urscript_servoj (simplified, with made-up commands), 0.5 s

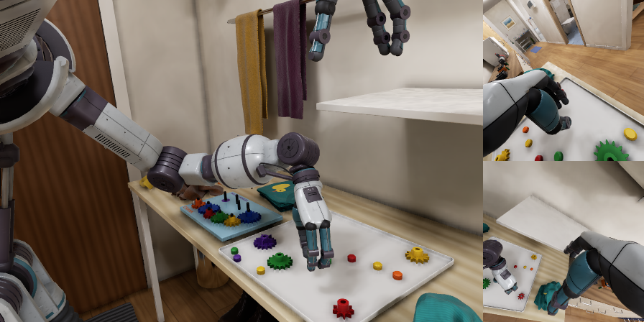R joints 127 77 -92 124 80 -80 48, 566 -352 525, 0 0 -100, 100 0 0, 119, tips 21 -14 152, 30 130 154, 6 130 155. L joints 52 9 -55 88 64 -77 -43, 564 -207 75, -1 -1 -100, 16 99 -2, 29, tips 21 -33 153, 34 -84 155, 9 -83 155. Torso joints 547. Camera 165 -845 518, 35 90 -26, 92 -38 -8
right: servoj([2.2236, 1.3518, -1.6096, 2.1694, 1.4018, -1.4048, 0.8320])
right: rq_move(0)
right: set_thumb([0.021, -0.014, 0.152])
right: set_index([0.030, 0.130, 0.154])
right: set_middle([0.006, 0.130, 0.155])
left: servoj([0.9134, 0.1545, -0.9629, 1.5400, 1.1233, -1.3393, -0.7430])
left: rq_move(192)
left: set_thumb([0.021, -0.033, 0.153])
left: set_index([0.034, -0.084, 0.155])
left: set_middle([0.009, -0.083, 0.155])
set_torso([0.547])

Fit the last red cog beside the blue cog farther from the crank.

right: servoj([2.2216, 1.3508, -1.6109, 2.1692, 1.4013, -1.4030, 0.8335])
left: servoj([0.9710, -0.0248, -1.0424, 1.3359, 1.0979, -1.2622, -0.7722])
left: set_index([0.034, -0.083, 0.154])
